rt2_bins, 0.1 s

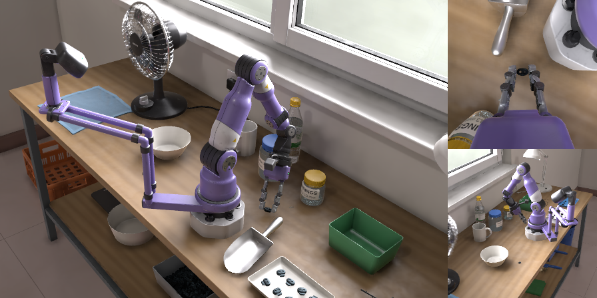R 38 -137 34, -53 16 -83, 29 96 0, 22. Camera -1056 -85 924, 84 6 -55, 8 -100 2

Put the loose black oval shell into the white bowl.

0 134 133 135 130 126 150 197
